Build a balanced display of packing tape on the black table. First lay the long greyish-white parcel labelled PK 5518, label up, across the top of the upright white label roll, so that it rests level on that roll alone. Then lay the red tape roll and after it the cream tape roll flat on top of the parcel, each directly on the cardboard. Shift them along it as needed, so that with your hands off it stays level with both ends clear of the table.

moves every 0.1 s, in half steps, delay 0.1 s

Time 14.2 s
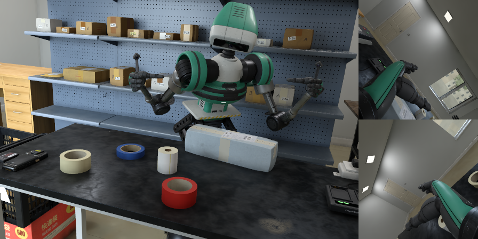C516 R477544544575487435434498425096t515488623i521606624m504606625r487607622l472604602e483599659 L625543554407488466465508593096t515512623i521394624m504394625r487393622l472396602e645612651

hold
R497494500e513522474 L499492502e505492504
R496480502e530540442 L497476503498500499500e511474509
R497462503498500499500e533526437 L497458503e513452516
R499448504e517490457 L499446504e513438516
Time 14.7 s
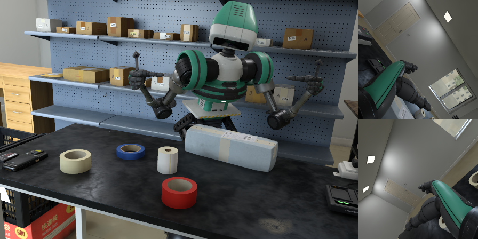C516 R477540544575486435434498425096t515488623i521606624m504606625r487607622l472604602e487604651 L625538554407488467465509593096t515512623i521394624m504394625r487393622l472396602e647607652

R500440503e495464481 L499438504e514432514
R500446503e491456495 L500448503500500500500e508438512
R503452500e492454504 L500454500e504442511
R501458498e495454506 L503460497e501446511
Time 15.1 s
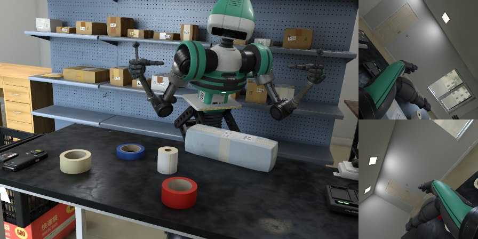C516 R477529544575486435434498425096t515488623i521606624m504606625r487607622l472604602e486596649 L625527554406488467466509593096t515512623i521394624m504394625r487393622l472396602e649594654

R501458498e493454505 L501458498e501446511
R501460498e495456506 L501462498e500448513
R501462498e495456506 L500464497e500448513
R501470498502500501500e501456511 L501474496502500501500e496452515
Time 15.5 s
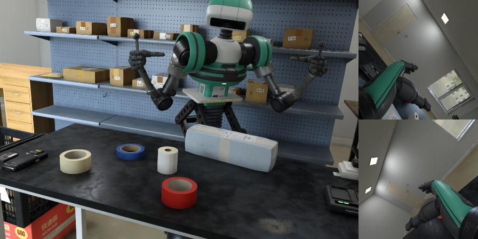C516 R477521544575486435434498425096t515488623i521606624m504606625r487607622l472604602e485587650 L625519554406488467466509593096t515512623i521394624m504394625r487393622l472396602e649583656

R503486497e502470510 Le497468513
L501500498
hold
hold
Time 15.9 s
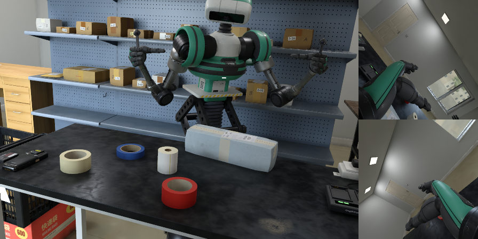C516 R477520544575487435434498425096t515488623i521606624m504606625r487607622l472604602e486583651 L625518554407488467466508594096t515512623i521394624m504394625r487393622l472396602e649579658

hold
R499498502
Ri500501500
Rt500495498i500507497m500503498r500501499
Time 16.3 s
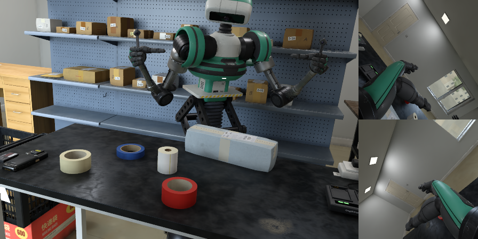C516 R477519544575487435434498425096t515488623i521606624m504606625r487607622l472604602e485583651 L625518554407488467466508593096t515512623i521394624m504394625r487393622l472396602e649579658

Rt499487494i500515492m500511494r500507496l500503498
Rt498481488i500521486m500519488r500514492l499509493
Rt499482486i500519485m500519486r500516490l498517486
Rt500488489r500515488l498518484
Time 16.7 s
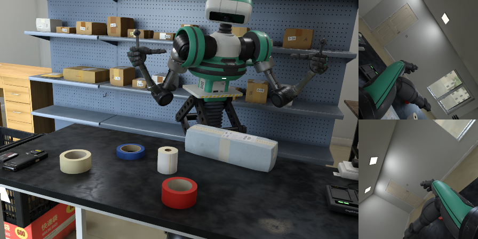C516 R477519544575487435434498425096t514469612i521625613m504624614r487620614l471612597e485583651 L625518553407488467466508593096t515512623i521394624m504394625r487393622l472396602e649579658

Rt501494494m500506494
Rr500507494l499506493
hold
hold
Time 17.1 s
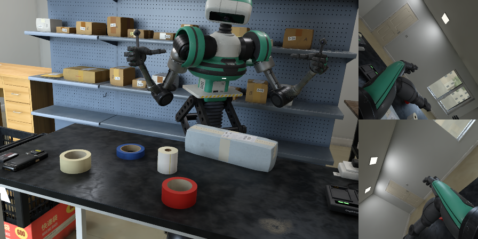C516 R477519544575487435434498425096t515464607i521630607m504630608r487631605l469625583e485583651 L625518553407488467466508593096t515512623i521394624m504394625r487393622l472396602e649579658

R498498499500500497500
R498494496499498489500
R498490493498496480500
R496488489497494472500e499502492
R493486487496492463500e498502490
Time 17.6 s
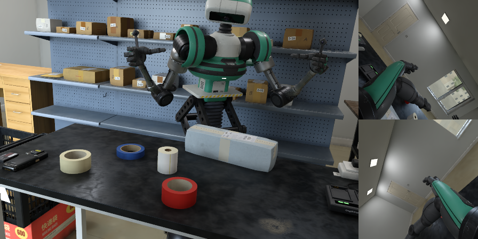C516 R477518543574479437436503424096t515464606i521630607m504630608r487631605l469625583e486584649 L625518554407488467465508593096t515512623i521394624m504394625r487393622l472396602e649579658

R491484482494490454500e500504487
R486482479494488444500e502508481
R485482475495484437500e502508476
R480484471495482427500e501508473
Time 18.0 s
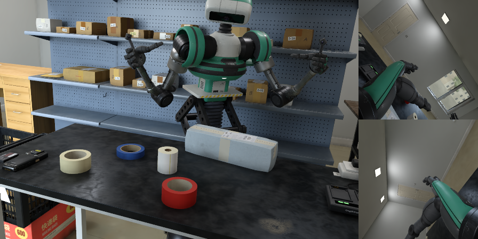C516 R474514539567452443446521419096t515464606i521630607m504630608r487631605l469625583e485585646 L625518554407488467465508593096t515512623i521394624m504394625r487393622l472396602e649579658

R477488465496478419500e503508471
R475492461495474414500e502508468
R471498456495472408500e503508464
R471508450497468402500e503508464
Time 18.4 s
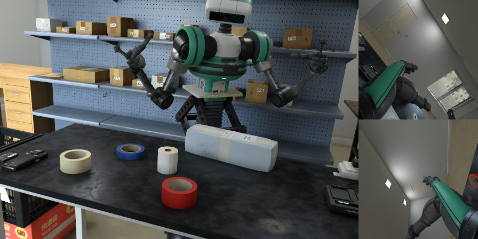C516 R468510532538419455479540411096t515464606i521630607m504630608r487631605l469625583e486586639 L625518554407488467465508593096t515512623i521394624m504394625r487393622l472396602e649579658

R471518443499464396500
R475526436500460392500
R478538428500458389500
R485548423500458386500
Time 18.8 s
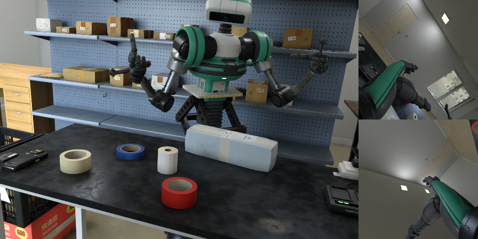C516 R461513520484410459532535412096t515464606i521630607m504630608r487631605l469625583e487588630 L625518553407488467465508593096t515512623i521394624m504394625r487393622l472396602e649579658

R497558418499456383500
R508568414501456382500
R521576411501456382500
R532580413502458383500e505496455
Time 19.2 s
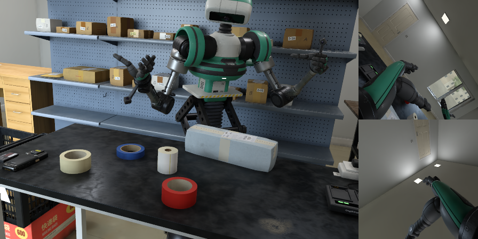C516 R459527503436444447569490428096t515464606i521630607m504630608r487631605l469625583e488588621 L625518553407488467465508593096t515512623i521394624m504394625r487393622l472396602e649579658

R544584414502460383500e501494457
R556584419502464383500e496492458
R563586425501468385500e496490458
R570586430504474387500e497490459
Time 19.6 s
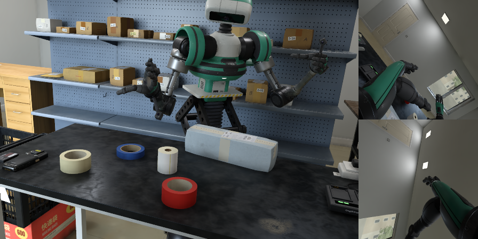C516 R468546485431503427555436446096t515464606i521630607m504630608r487631605l469625583e490587612 L625518553407488467465508593096t515512623i521394624m504394625r487393622l472396602e649579658

R572582437505480393500e498488458
R574578444505484396500e499488460
R572574453504490400500e497486462
R567572462506496404500e499486463
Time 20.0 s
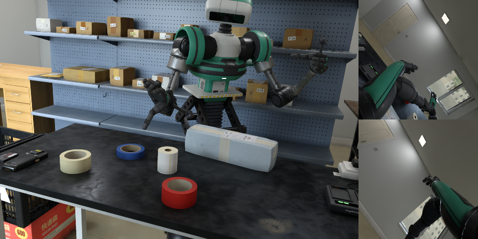C516 R484564472461546420503414449096t515464606i521630607m504630608r487631605l469625583e491585603 L625518553407488467465508593096t515512623i521394624m504394625r487393622l472396602e649579658

R562566468508502411500e501486464
R557562474507508418500e501484467
R548558479507512425500e500484469
R540554486506516433500e500486472
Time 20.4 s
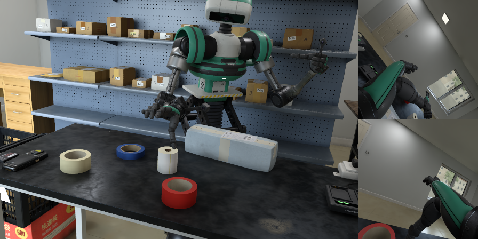C516 R497579466494564423453431446096t515464606i521630607m504630608r487631605l469625583e491582596 L625518553407488467465508593096t515512623i521394624m504394625r487393622l472396602e649579658

R532550490506518438500e501488473
R526544493506520445500e502486476
R519540495505520453500e500486477
R514534499503520458500e501488480
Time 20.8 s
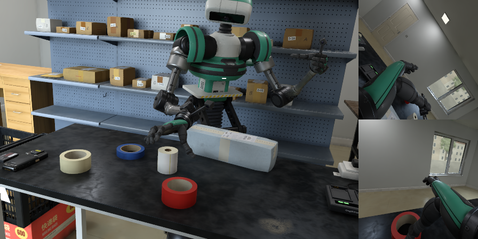C516 R505589463512566426422460452096t515464606i521630607m504630608r487631605l469625583e492579591 L625518553407488467465508593096t515512623i521394624m504394625r487393622l472396602e649579658

R508532499503520464500e501490483
R506526499503520471500e500490484
R504524501503518477500e500492487
R500518503502514481500e500494490
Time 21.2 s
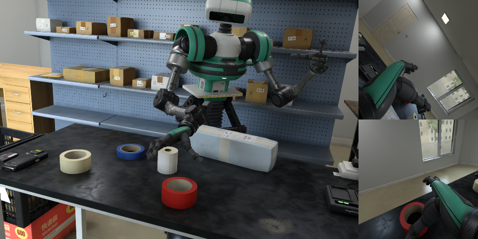C516 R507595463517564425409481463096t515464606i521630607m504630608r487631605l469625583e492577588 L625518553407488467465508593096t515512623i521394624m504394625r487393622l472396602e649579658

R500512503501510486500e499496494
R499506502499506492500e498496496
R502504501501504496500
R500500500
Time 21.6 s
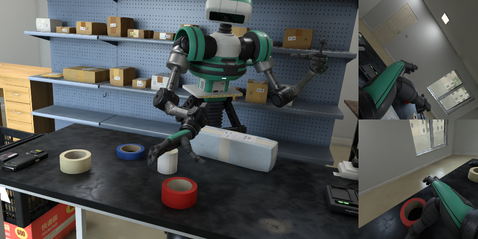C516 R507598464518562424406489469096t515464606i521630607m504630608r487631605l469625583e492577587 L625518553407488467466508593096t515512623i521394624m504394625r487393622l472396602e649579658

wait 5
R500498500
hold
hold
R500512497
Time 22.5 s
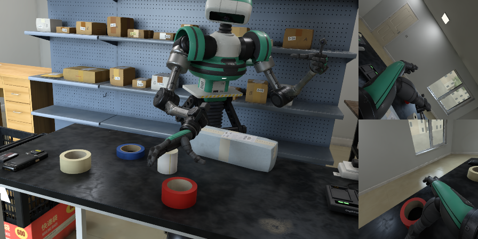C516 R507598463518563424405490469096t515464606i521630607m504630608r487631605l469625583e492576587 L625518553407488467466508593096t515512623i521394624m504394625r487393622l472396602e649579658

R502526494t500501500i500499501r500499501l500499501
R506546487m500499501
R507558482t500503502i500497502m500498502r500497502l501498502
R507560482m500499500
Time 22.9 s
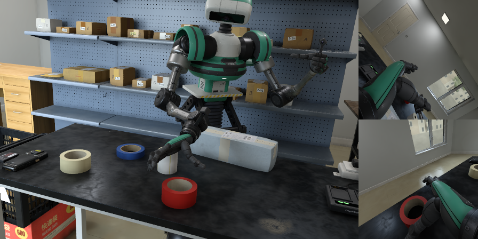C516 R507604461518563424405490469096t515464607i521629608m504630609r487630605l470624584e496576585 L625518554407488467465508593096t515512623i521394624m504394625r487393622l472396602e649579658

R505550484t500501501i500498502m500499501r500498502l500500501
R504534488t500501501i500499501l500499501
R503522493t500507505i500495503m500497502r500499501
R501510496t500500501i500499501m500501500
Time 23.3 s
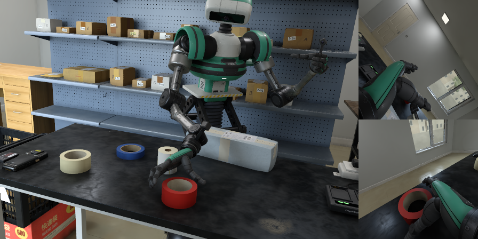C516 R509614458518563424405490469096t515467609i521626610m504628610r487628607l470622586e500575583 L625518553407488467465508593096t515512623i521394624m504394625r487393622l472396602e649579658

Rt500505503i500496502m500498501
Rt500497499i500502499m500500501l500501499
Rt500500501i500499501m500498502r500497502
Rt500502502i500498503m500496504r500495504l501499502
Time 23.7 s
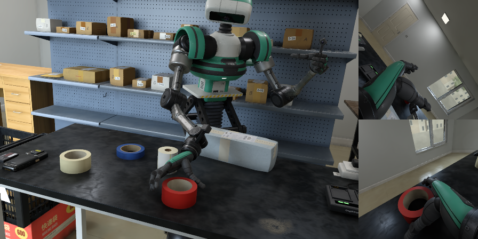C516 R509615458518563424405490469096t515469611i521624611m504627611r487627608l470623586e500575582 L625518553407488467465508593096t515512623i521394624m504394625r487393622l472396602e649579658

Rt500504503i500496504m500495504
Ri500495504m500495504r500496504l501498503
Ri500493505m500495504r500495504l501496505
Rt500501501i500493504m500495504r500495504l501495505
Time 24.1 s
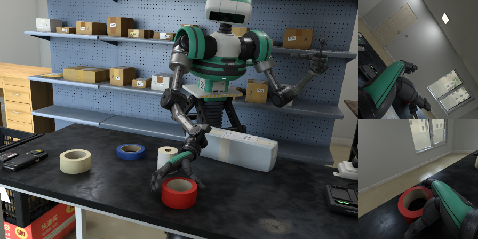C516 R509615458518563424405490469096t515473614i521620616m504621616r488622613l471621589e500575583 L625518553407488467466508593096t515512623i521394624m504394625r487393622l472396602e649579658

Rt500501501i500493504m500495504r500494504l501495505
Rt500502501i500494503m500494503r500494504l500495505
Rt500503502i500496503m500494503r500494503l500495504
Rt500504502i500496502m500494503r500494503l500495504
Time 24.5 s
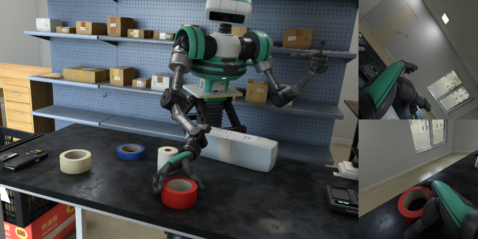C516 R509615458518563424405490469096t515475616i521611621m504614621r488614618l472613596e500575582 L625518553407488467466508593096t515512623i521394624m504394625r487393622l472396602e649579658

Rt500505503i500501499m500496503r500495503l500496503
Rt500505503m500496503r500496503l500496503
Rt500504502m500495502r500495502l500496503
Rt500504502m500494501r500494501l500494504
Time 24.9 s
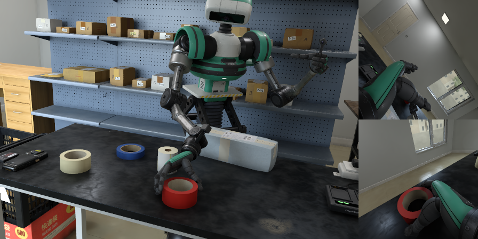C516 R509615458518563424405490469096t515481619i521612620m504609624r488608621l472608600e500575582 L625518553407488467465508593096t515512623i521394624m504394625r487393622l472396602e649579658

Rt500505503i500501500m500495501r500495500l500495503
Rt500504503m500494501r500496500l500496502
Rt500505502m500500501r500496500l500498501
Rt501507502i500496501m500499500r500501500
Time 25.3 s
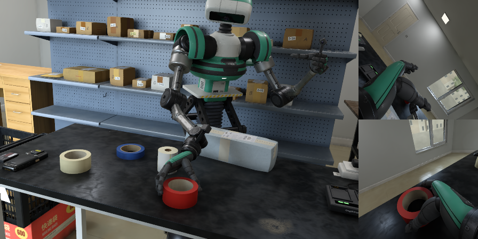C516 R509615458518563424405490469096t515485622i521613620m504603625r488601622l472601604e500575583 L625518553407488467466508593096t515512623i521394624m504394625r487393622l472396602e649579658

Rt501521504i500489503m500494500l500501500
Rt501535504i500483505m500488500
Rt501538503i500482505m500484501
Rt500539503i500478506m500480500r500499500l500499501
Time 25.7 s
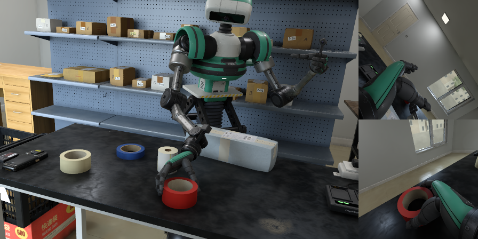C516 R509615458518563424405490469096t515492624i521609622m504605625r488603622l472602604e500575583 L625518553407488467465508593096t515512623i521394624m504394625r487393622l472396602e649579658

Rt500539502r500496500l500497501
Ri500477505m501479500
Rr500495501
hold
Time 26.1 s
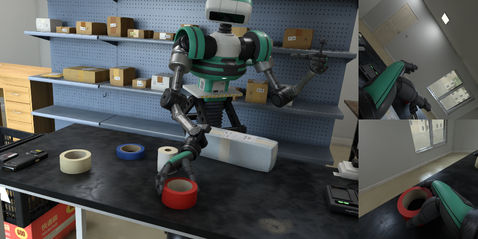C516 R509615458518563424405490469096t515492624i521608622m504605625r488602622l472599605e500575583 L625518553407488467466508593096t515512623i521394624m504394625r487393622l472396602e649579658

R504496501500496500500
R510492503500490500500
R526484509500482500500
R550472518500472500500e467508522
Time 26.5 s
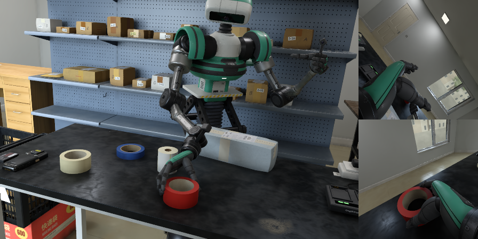C516 R511613459522563425407490464096t515492624i521608622m504605625r488601622l472599605e498576584 L625518553407488467466508593096t515512623i521394624m504394625r487393622l472396602e649579658

R575468528500464500500e464508525
R587472535500462500500e468508523
R591480538500460500500e475506521
R585490538500460500500e473504517
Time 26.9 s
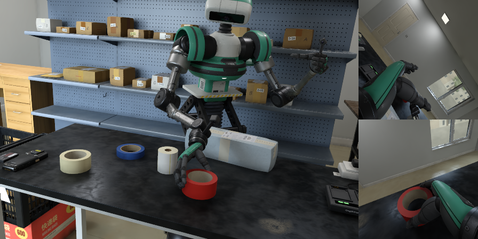C516 R528608465540563433419489442096t515492624i521608622m504605625r488601622l472599605e492578589 L625518553407488467466508593096t515512623i521394624m504394625r487393622l472396602e649579658

R575498538500460500500t499539502e471498513
R563506536501460498500e467494509
R550508530500462500500e465488505
R539512529500466500500e466486501
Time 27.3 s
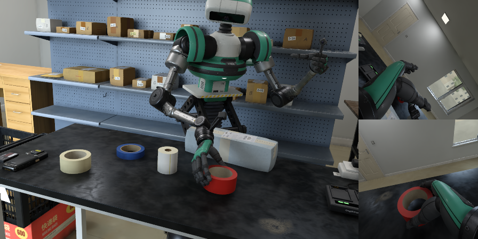C516 R542609473556563446438489422096t514492624i521608622m504605625r488601622l472599605e486577591 L625518553407488467466508593096t515512623i521394624m504394625r487393622l472396602e649579658

R525510523500474500500
R514508514501484498500
Rt501538503i499479505m500479500r500495501
R502500501
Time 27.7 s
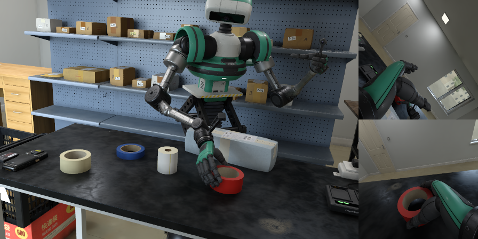C516 R546611477563563454448490415096t514491624i521608622m504604625r488601622l472599605e483575591 L625518553407488467466508593096t515512623i521394624m504394625r487393622l472396602e649579658

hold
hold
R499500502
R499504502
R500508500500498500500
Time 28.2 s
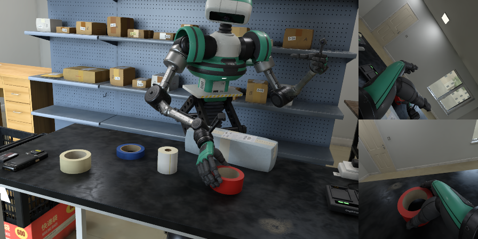C516 R546611477563563454448490415096t514491624i520608623m503604625r487601622l472599605e483575591 L625518553407488467466508593096t515512623i521394624m504394625r487393622l472396602e649579658

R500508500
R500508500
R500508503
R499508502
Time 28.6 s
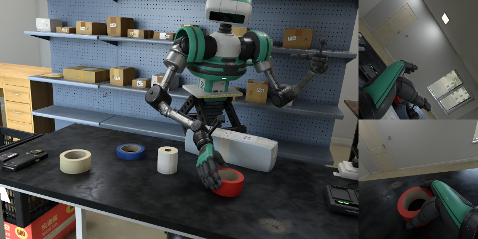C516 R546613477563563455449490415091t513496625i520604624m503600626r487600622l472599605e483575591 L625518553407488467466508593096t515512623i521394624m504394625r487393622l472396602e649579658

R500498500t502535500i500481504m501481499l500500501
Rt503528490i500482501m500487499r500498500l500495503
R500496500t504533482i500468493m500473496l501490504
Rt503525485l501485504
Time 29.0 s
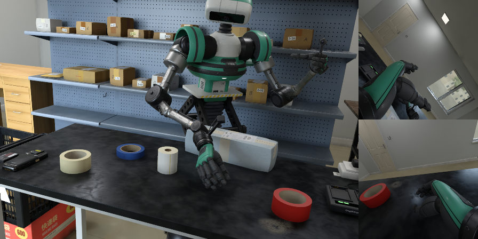C516 R546613477563563455449490415009t517547619i520571627m504572624r488596623l472594607e483575591 L625518553407488467465508593096t515512623i521394624m504394625r487393622l472396602e649579658

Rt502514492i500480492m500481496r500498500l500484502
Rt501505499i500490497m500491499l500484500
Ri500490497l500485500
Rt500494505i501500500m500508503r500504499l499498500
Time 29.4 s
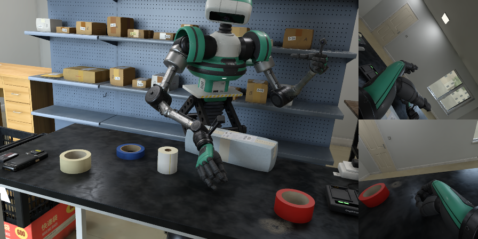C516 R546613477563563455449490415000t518555615i520561623m504553621r488594623l473573609e483575591 L625518553407488467465508593096t515512623i521394624m504394625r487393622l472396602e649579658

Rt497463511i501528501m500538504r500513496l498523496
Rt498428504i500550496m500560497r500520494l498540488
Rt497431496i500550492m500554492r500522491l500537484
R500500500t498455489i500530491r500515493
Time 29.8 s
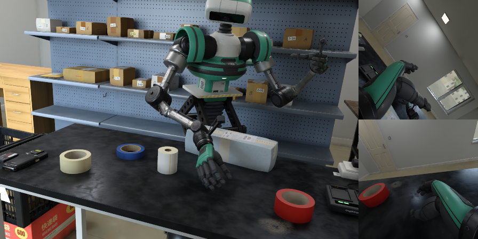C516 R546613477563563455449490415096t515493623i521607621m504609621r488614617l470609599e483575591 L625518553407488467466508593096t515512623i521394624m504394625r487393622l472396602e649579658

Rt498480491i500514493m500513494l501509493
Rt501492496i500506497m500504498
hold
hold
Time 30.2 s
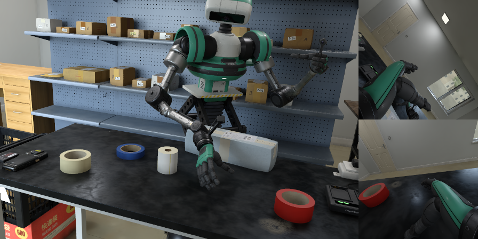C516 R546613477563563455449490415096t515473615i521621615m504621616r487621612l472616593e483575591 L625518553407488467466508593096t515512623i521394624m504394625r487393622l472396602e649579658

R498484509502502501500t500496497i500504497m500504497r500504497l499504496
R498468522503502505500t500491492i500509492m500509492r500508493l498508491
R502444545510502510500i500508493r500508493
R508432566517502517500r500506495l499504495
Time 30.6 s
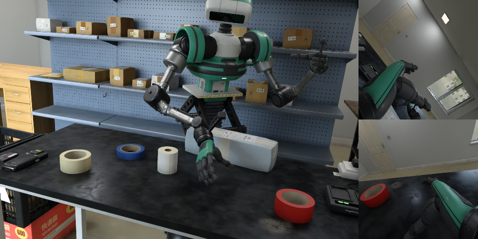C516 R546607481561566456448491415096t515465608i521628608m504629610r487628607l470622587e479574592 L625518553407488467466508593096t515512623i521394624m504394625r487393622l472396602e649579658

R519428585520500519500l499503496e457470496
R527434594522500520500t500499499e469474493
R532442601520500519500e485484493
R535448603519500518500e497494495
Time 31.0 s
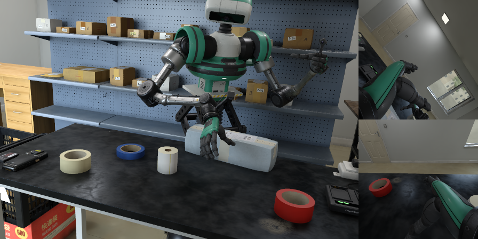C516 R550594499551579465448495415096t515464606i521630607m504630608r487631604l470623586e473570592 L625517553407488467466508593096t515512623i521394624m504394625r487393622l472396602e649579658

R535456606517498514500e503500497
R534462607514498511500e508506499
R533468612512498510500e514510501
R532474613511500509500e519514502
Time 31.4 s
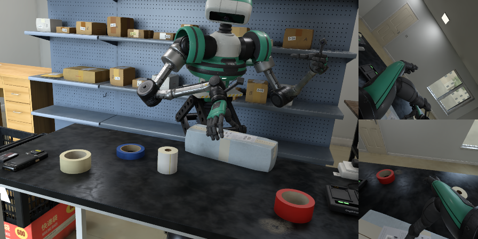C516 R556587521544586473448499414096t515464606i521630607m504630608r487631604l470623586e474571592 L625518553407488467466508594096t515512623i521394624m504394625r487393622l472396602e649579658

R531480608511500509500
R526488598509500508500
R519494572508498506500
R512498546
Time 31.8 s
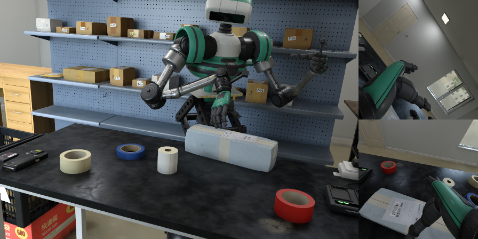C516 R561584541539589477448501414096t515463606i521630607m504630608r487631604l470623586e478574593 L625518554407488467466508593096t515512623i521394624m504394625r487393622l472396602e649579658

R506500518
R502502507
hold
hold
hold
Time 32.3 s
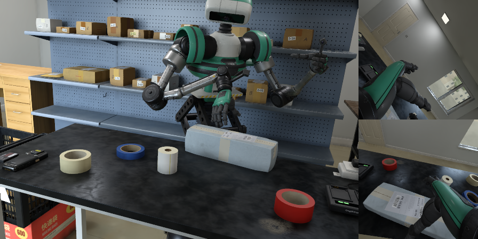C516 R561584543539590478449501414096t515463606i521630607m504630608r487631604l470623586e479575594 L625518553407488467466508593096t515512623i521394624m504394625r487393622l472396602e649579658

R502512501
R502526501
R502544501
R502554501e486498514
R500556503499498502500
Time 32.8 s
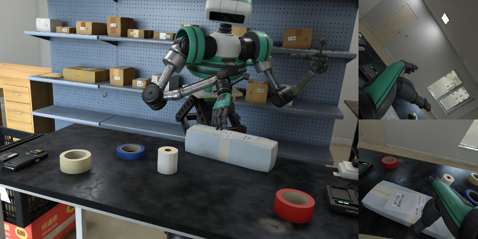C516 R562590543539590479449502414096t515463606i521630607m504630608r487631604l470623586e477575596 L625518553407488467466508593096t515512623i521394624m504394625r487393622l472396602e649579658

R499548502
R499536502
R500522500
hold
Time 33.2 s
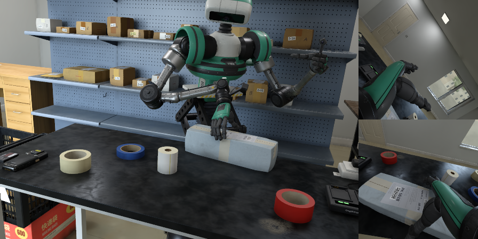C516 R562599544538590478450501414096t515463606i521630607m504630608r487631604l470623586e475575598 L625518553407488467465508593096t515512623i521394624m504394625r487393622l472396602e649579658

hold
R500500500
Rt500505505i500495505m500495505r500495505l502495506
hold
Ri500494505m500495504r500494505l500499501
